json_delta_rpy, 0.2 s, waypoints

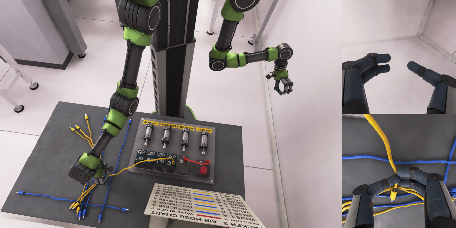R 401 -588 23, 21 7 -97, 91 -39 17, 0, tips 0 -7 130, 12 5 132, -12 5 131. L 384 478 200, 87 -17 -47, -44 21 -88, 31, tips 0 24 129, 12 -24 130, -12 -24 130. Base. Camera 735 -384 1073, -46 21 -86, 38 92 2

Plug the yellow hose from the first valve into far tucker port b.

{"right": {"position": {"x": -0.1, "y": -0.3, "z": 18.2}, "rotation": {"roll": -1.6, "pitch": -1.4, "yaw": 15.2}, "thumb": {"thumb_x": 0.0, "thumb_y": 18.0, "thumb_z": -13.8}, "index": {"index_x": 0.0, "index_y": -13.9, "index_z": -9.8}, "middle": {"middle_x": 0.0, "middle_y": -12.8, "middle_z": -8.8}}, "left": {"position": {"x": 0.1, "y": 0.1, "z": -0.1}, "rotation": {"roll": -0.1, "pitch": 0.0, "yaw": 0.0}, "grip": 0.25, "thumb": {"thumb_x": 0.0, "thumb_y": 0.1, "thumb_z": 0.2}, "index": {"index_x": 0.0, "index_y": -0.3, "index_z": 0.1}, "middle": {"middle_x": 0.0, "middle_y": -0.3, "middle_z": 0.1}}, "base": {"forward": 0.2, "left": 0.0, "turn_left": 0.0}}
